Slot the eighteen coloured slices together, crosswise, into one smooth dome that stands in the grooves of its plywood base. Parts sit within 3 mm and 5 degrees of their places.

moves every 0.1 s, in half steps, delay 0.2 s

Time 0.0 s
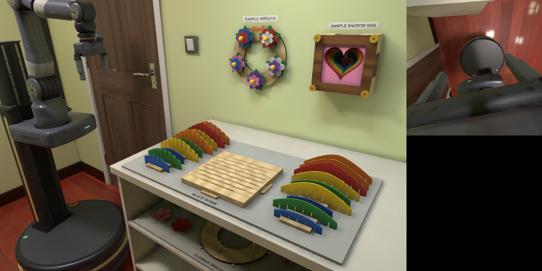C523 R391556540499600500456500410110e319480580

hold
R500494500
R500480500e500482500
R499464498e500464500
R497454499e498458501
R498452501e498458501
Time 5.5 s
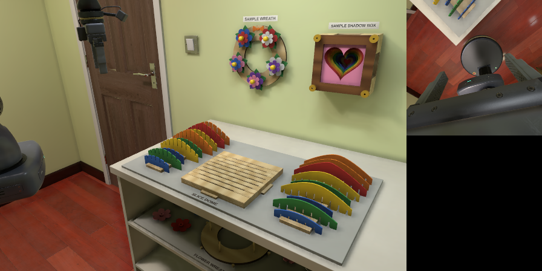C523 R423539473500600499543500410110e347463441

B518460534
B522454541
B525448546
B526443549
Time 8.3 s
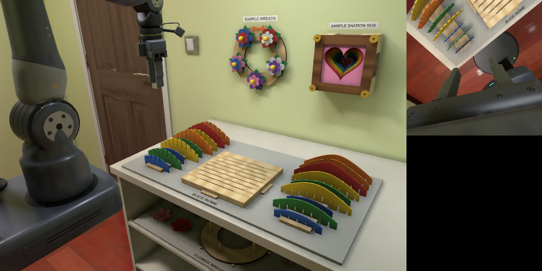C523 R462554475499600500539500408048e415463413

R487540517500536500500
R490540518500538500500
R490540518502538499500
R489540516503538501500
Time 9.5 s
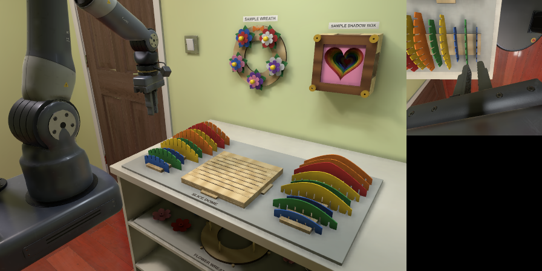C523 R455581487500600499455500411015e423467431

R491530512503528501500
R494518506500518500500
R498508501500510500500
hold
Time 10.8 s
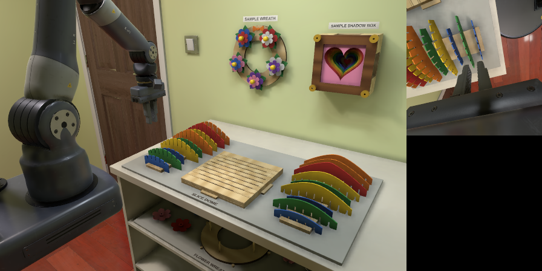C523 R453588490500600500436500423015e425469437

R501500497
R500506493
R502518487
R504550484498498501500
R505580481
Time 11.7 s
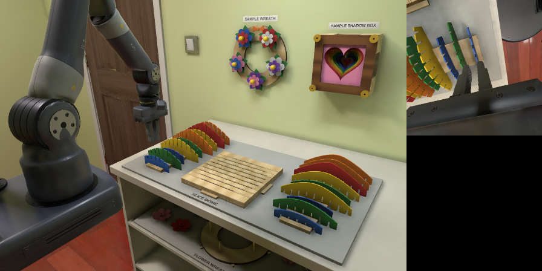C523 R453606486499600499436499423015e431474445

R501524497
R501506497
hold
hold
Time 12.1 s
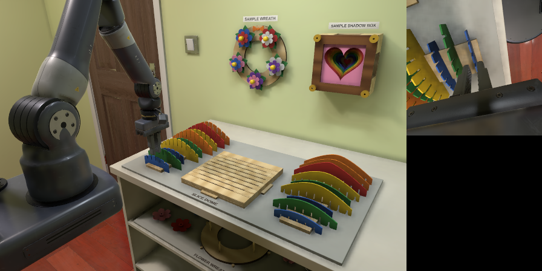C523 R453615485500600499436499423015e435480453

R499512498500502500500
R497526499
R498530501
R500526500
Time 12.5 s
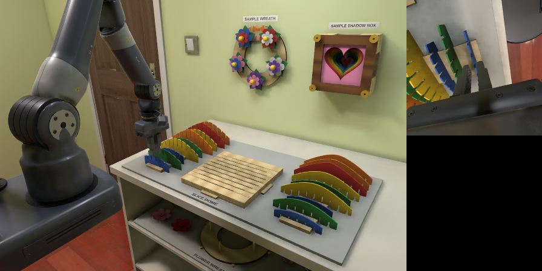C523 R453618485499600499436499423015e436482455

R501514497
hold
hold
R499498498500500500486
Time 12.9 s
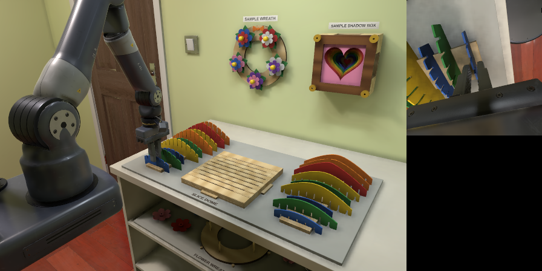C523 R453621485499600499436499423015e438484458

hold
hold
R502500499
R502496499
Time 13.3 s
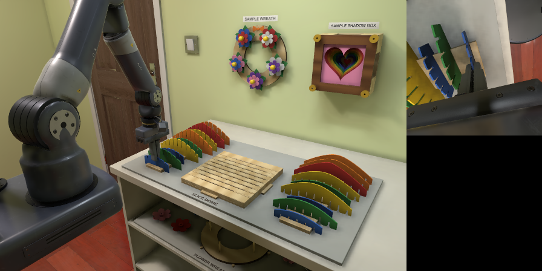C523 R453621485500600499436499423003e438484458

R502480499
R502458496
R513434487
R529424475
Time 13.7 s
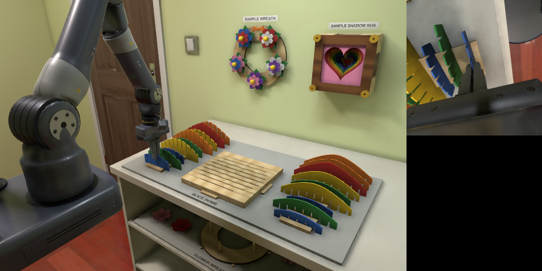C523 R453616485500600499436499423002e436481455

R554444458499500498500
R575478443496500498500
R583502436496500498500
R584510435498500497500
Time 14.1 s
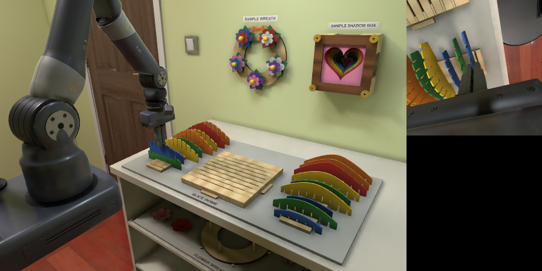C523 R464605477500600498436499423002e437475443

R584514435498500497500
R584514438498500497500
R586514437497500495500
R586514437
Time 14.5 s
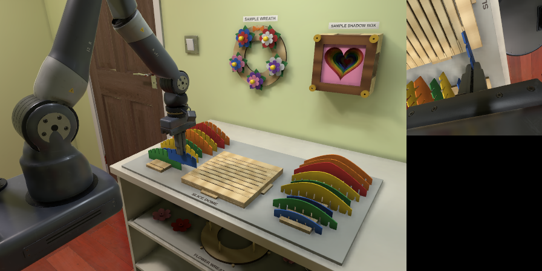C523 R480608464501600497436499423002e445476439

R583514436498500497500
R578514439496500498500
R557518456
R534520475
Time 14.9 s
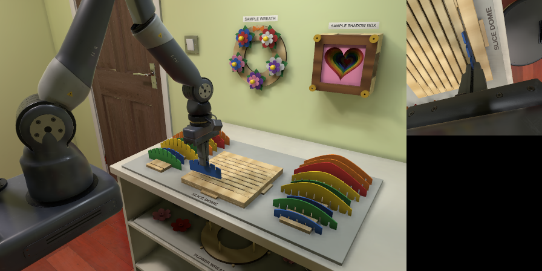C523 R500611449503600496436499424002e458481431

R516512488
R505502497501500497500
hold
hold
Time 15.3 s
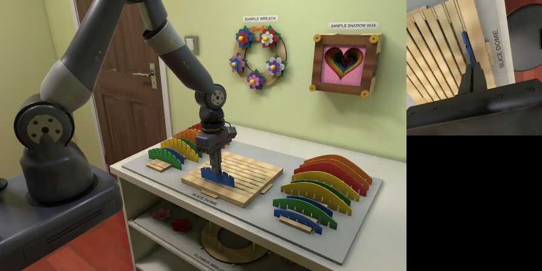C523 R505614445504600495436499423002e462483430

hold
hold
R497500499
hold
R498500501
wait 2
R499498498
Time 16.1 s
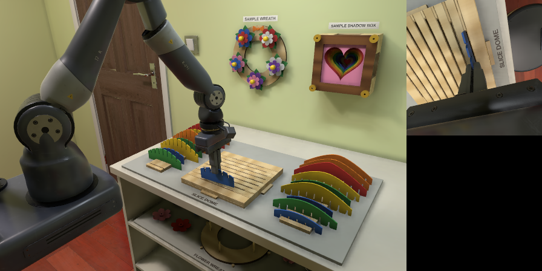C523 R505614446504600495436499423002e462483431

R499500498
R497502499
R497506499
R497508499500498500500
R497508499
R497508499501500502500
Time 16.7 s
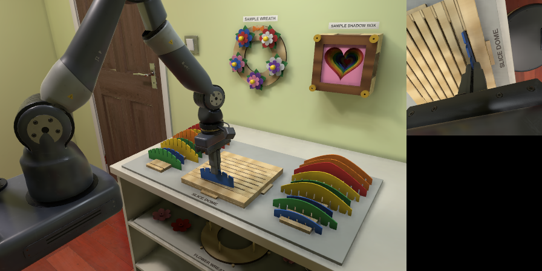C523 R505615446504600495436499423002e462483431

R498506501
R498508501501500502500
R499508498502500503500
R501508497505500504500
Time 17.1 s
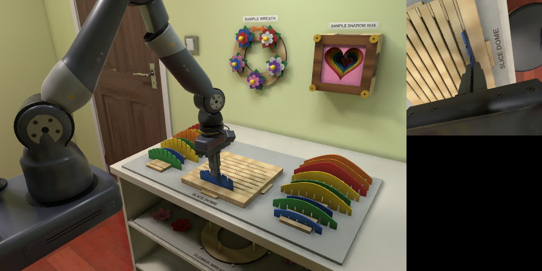C523 R504617446504600496436499423002e464485431

R502510496506500506500
R502506496505500504500
R502502499
hold
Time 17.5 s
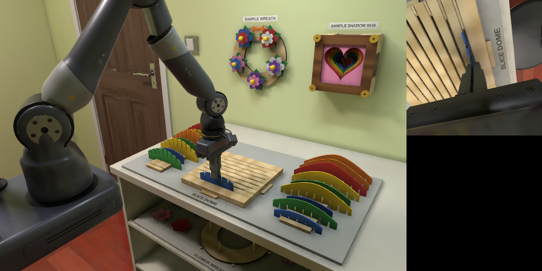C523 R504619446500600498436499423002e466486431

hold
R500500500500500500512
hold
hold
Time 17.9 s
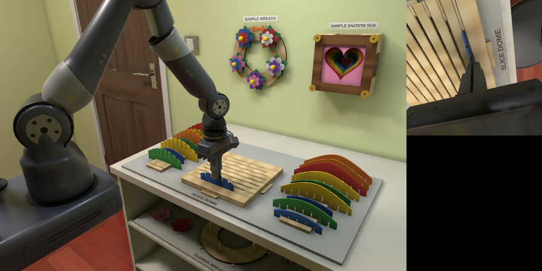C523 R505619445500600499436499423002e467487430

hold
R497488499
R496468498
R493444504
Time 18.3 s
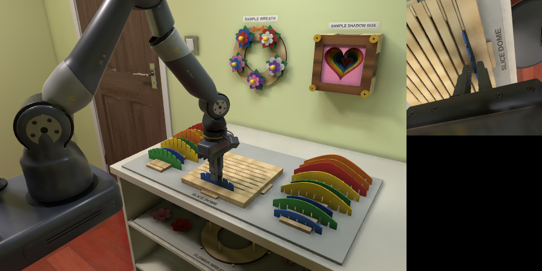C523 R505618446499600499436499423014e466486430

R482426516
R461436535
R441470557
R429496571
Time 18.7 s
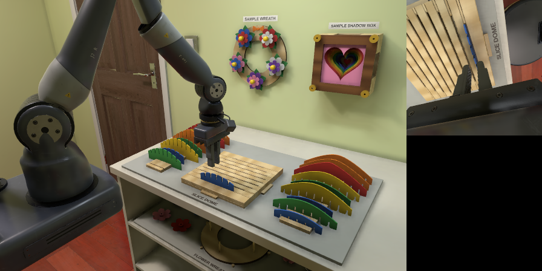C523 R501605450500600499436499423014e456478429

R426506575
R425508573501500502500
R423510574
R423510574
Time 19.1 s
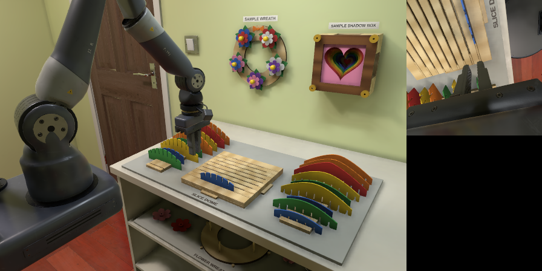C523 R487605464500600499436499423014e449477435

R425510573
R425508573501500502500
R428508574
R440510560
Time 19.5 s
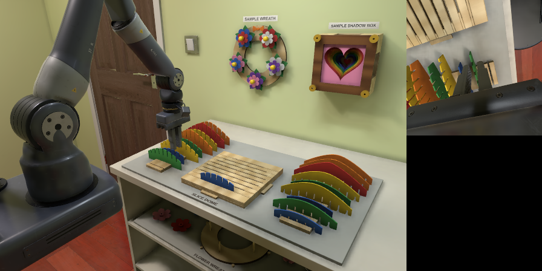C523 R470607481500600499436499423014e442478444

R458516539
R479514520
R492508507
hold
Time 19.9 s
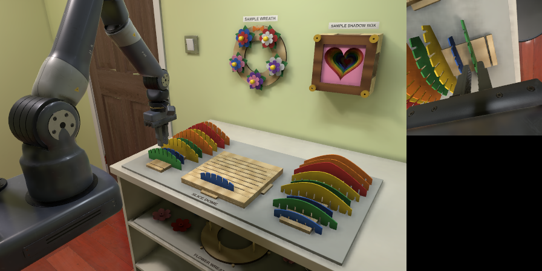C523 R459610492499600499436498423014e437480453

hold
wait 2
R501498497
R502498496
hold
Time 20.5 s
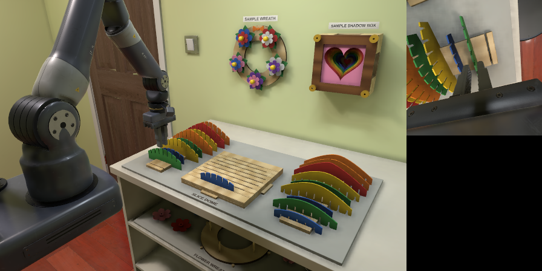C523 R459611493499600499436499423014e437481454

hold
hold
R499514498
R501528497
R501530497
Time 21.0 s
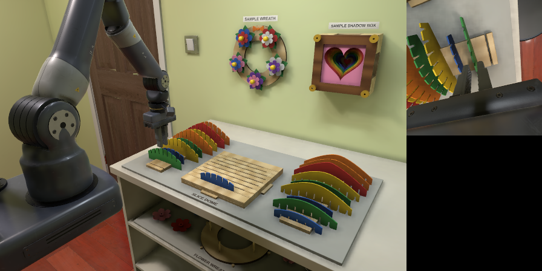C523 R459611493499600499436499423014e437481455

R501526497
R499516498
hold
hold
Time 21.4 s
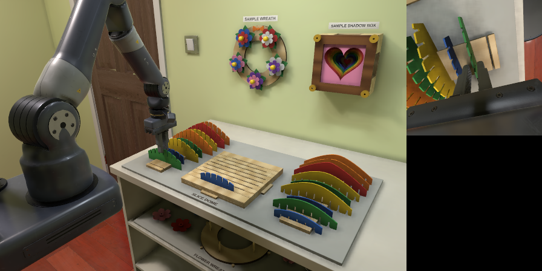C523 R459618492499600499436498423014e439485458

R501498497502500499486
hold
hold
hold
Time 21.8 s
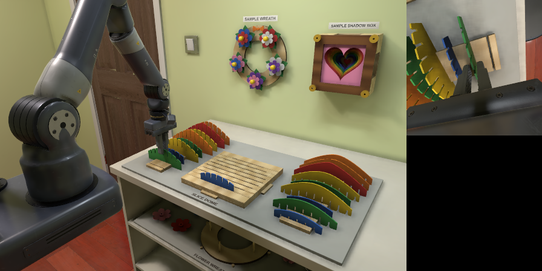C523 R459618493499600500436499423009e439485458

R499496498
R499478498
R502458496
R513434487
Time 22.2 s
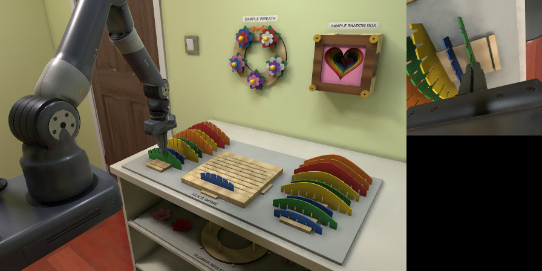C523 R459617492499600500436499423002e439484458

R528424473497500499500
R552444455
R570478439499500498500
R578500432
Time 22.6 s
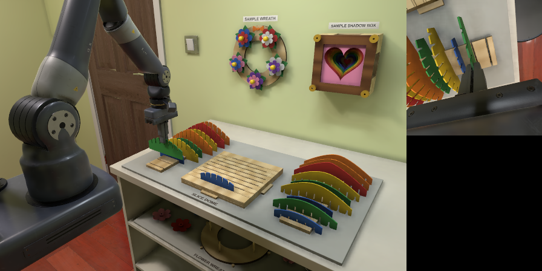C523 R462605490500600499436499423002e436477448

R578510432498500497500
R580514431
R582514431
R581514430498500497500
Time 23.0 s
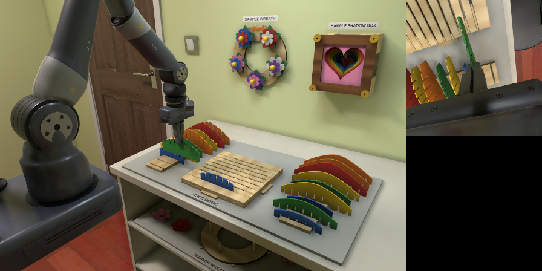C523 R480603474501600498436499423002e445477439

R578514432
R576512433
R574512437499500498500
R552516455498500497500
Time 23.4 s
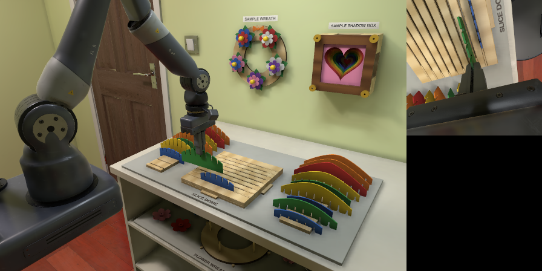C523 R496606461502600498436499423002e453479435

R530520472
R513512487
hold
hold
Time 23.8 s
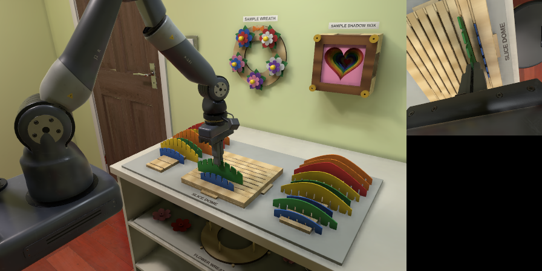C523 R508610450503600497436499423002e462483431

hold
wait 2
R498500501
hold
hold
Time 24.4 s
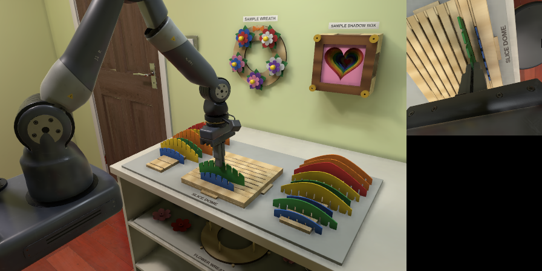C523 R508610450503600497436500423002e461483431

hold
R499500498
R499502498498502501500
R499506498
R499508498
R499508498
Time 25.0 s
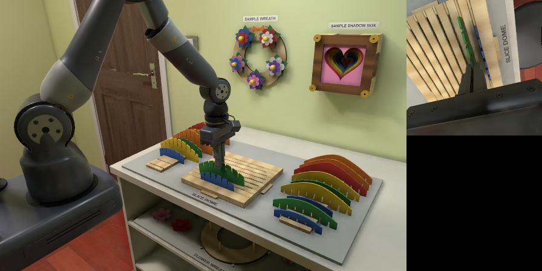C523 R508611450502600496435499424002e462483432

R498508501501500502500
R497506502
R497506499
R499508498504500502500
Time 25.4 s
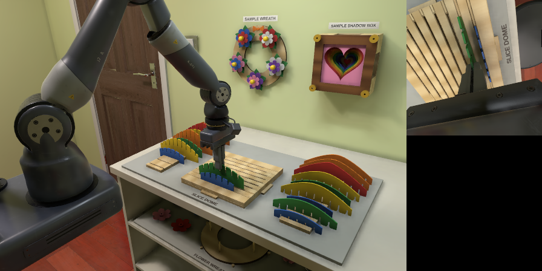C523 R508613450502600496435498424002e463484432

R501510497505500504500
R502510496503500505500
R501506497502500503500
R501502497
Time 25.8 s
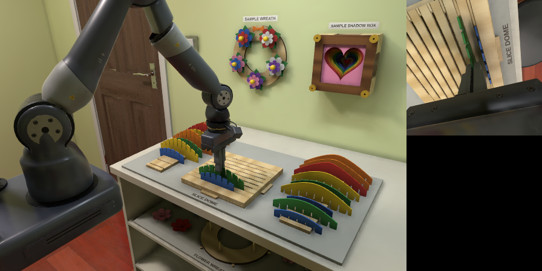C523 R508615450499600499436499424002e465486432

hold
hold
hold
R498500501500500500512
hold
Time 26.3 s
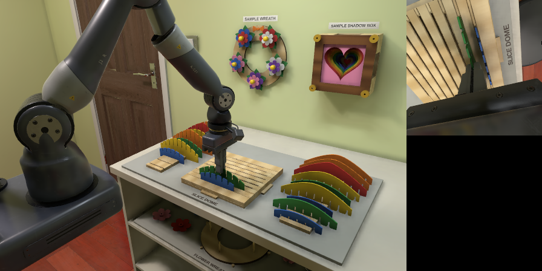C523 R508616450499600499436499423002e466486431

hold
R499498498
R499486498
R499466498
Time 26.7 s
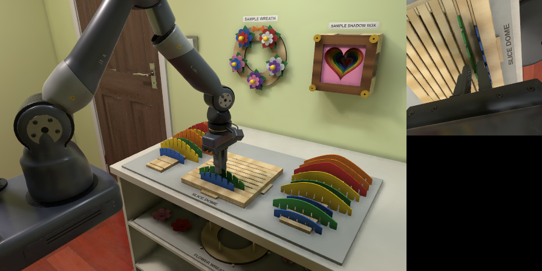C523 R508616450499600499436499423014e466486432

R492444507
R481424523
R466434548
R450464572
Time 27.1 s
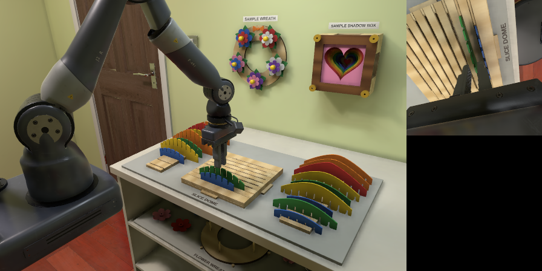C523 R508609450499600499436499423014e462483430

R442492586
R442506589
R442512589
R441514587
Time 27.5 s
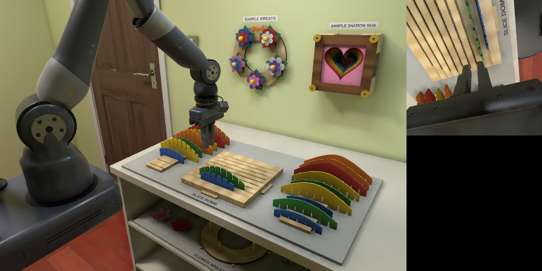C523 R498600465499600499436499423014e452478435

R439512588
R438512591
R439512588
R441512585
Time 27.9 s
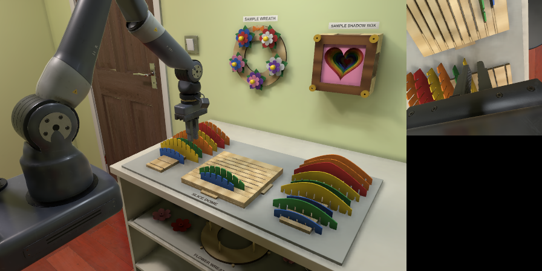C523 R484603488499600499436499423014e446481449

R452514571
R466518548
R482514525
R494506509
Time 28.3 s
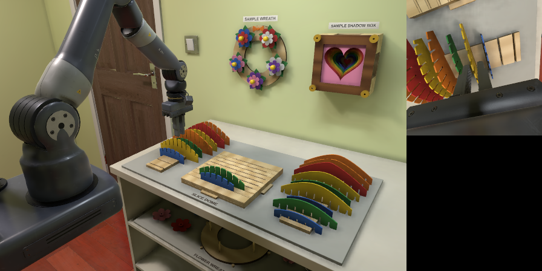C523 R473606505499600499436499423014e442486458

hold
hold
hold
hold
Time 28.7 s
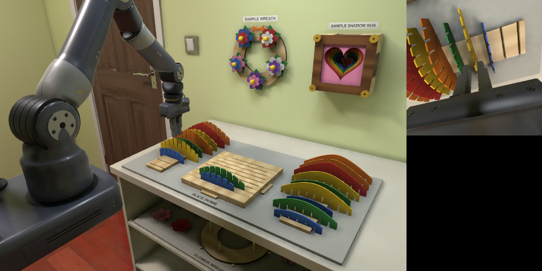C523 R471608507499600499436499423014e442487459

R501498495
hold
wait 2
R500512500502498499500
R502526499
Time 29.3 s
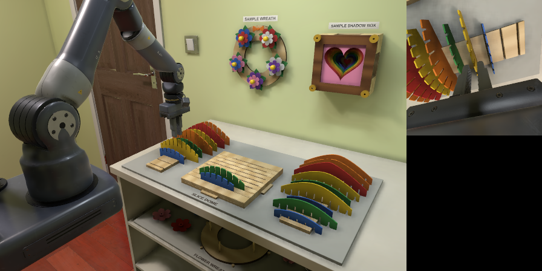C523 R471608507499600499436499423014e442487459

R501532497
R501528497
R500516500
hold
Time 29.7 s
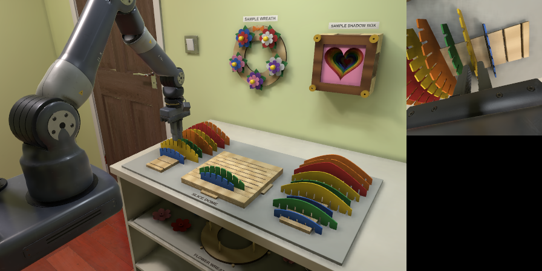C523 R471613507499600500436499423014e443489461

hold
R501498497500500500486
hold
R499498498
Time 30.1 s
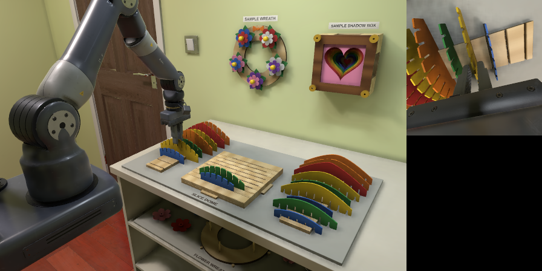C523 R472615507499600500436499423013e444490462

hold
R499494498
R501478497
R501456495
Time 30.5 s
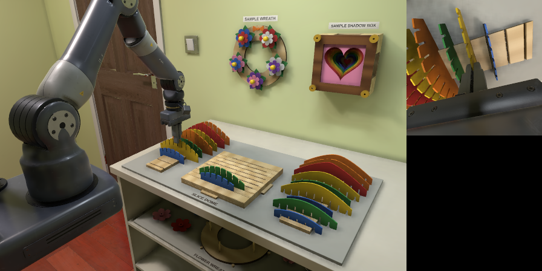C523 R471615507499600499436499423003e443490462

R511434484
R524424467499500498500
R544444441
R558478423499500498500
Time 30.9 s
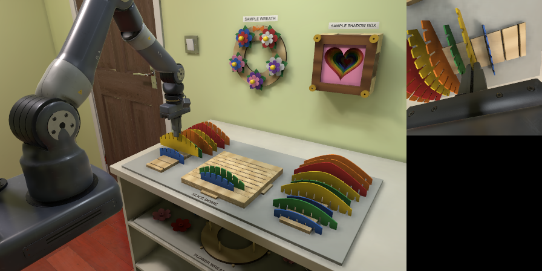C523 R473604505500600500436500423002e441483454

R564500417
R563510415499500498500
R563514415
R567514413498500497500
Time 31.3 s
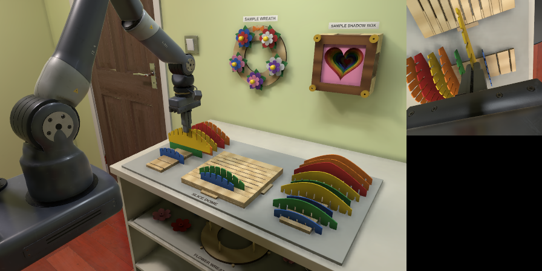C523 R484599491500600499436500423002e445480447

R566512416
R565512414497500499500
R563512415497500499500
R558512423498500497500
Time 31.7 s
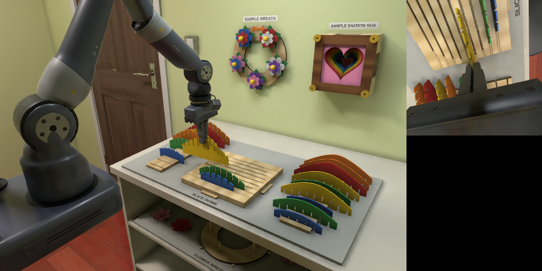C523 R498602472502600499436500423002e452480439

R545516443
R526518466
R511512484
hold
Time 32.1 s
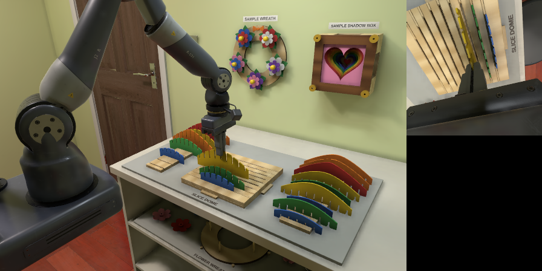C523 R511606455502600498436500423002e461483432

hold
hold
hold
hold
R498500501
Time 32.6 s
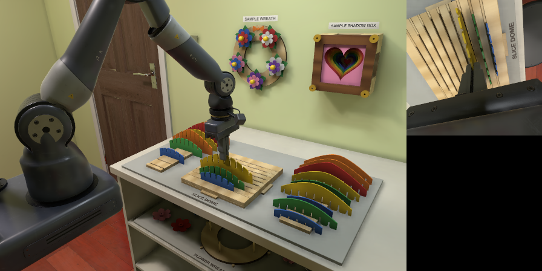C523 R512607454503600497436500423002e461483432

hold
R498498501
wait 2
R499500498
R501502497
R501506497498502501500
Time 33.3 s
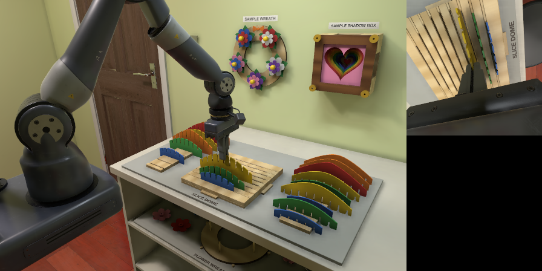C523 R511607454503600497436500423002e461483432

R501508497
R499510498
R497508499
R497506502
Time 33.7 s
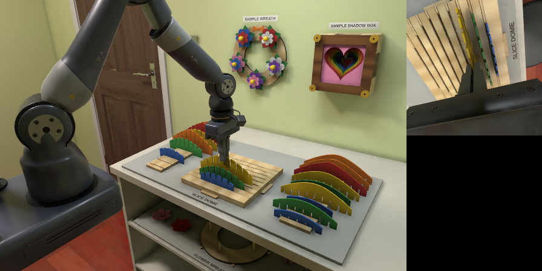C523 R512609454502600497436499423002e462484433

R497506502501500502500
R497508499
R501510497504500502500
R502510496505500504500
